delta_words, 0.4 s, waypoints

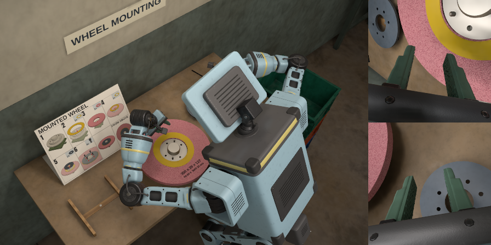R 188 1584 1323, -67 71 -22, -11 19 97, 38. L 9 1564 1096, 47 80 37, -63 60 -50, 39. Base. Camera 1733, 5 81 58, 100 -6 0

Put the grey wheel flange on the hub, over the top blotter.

R right 41 down 14 away 25 tipnear 14 cw 19 tipright 11 L right 53 down 13 away 96 tipnear 2 cw 6 tipleft 3 B500500500
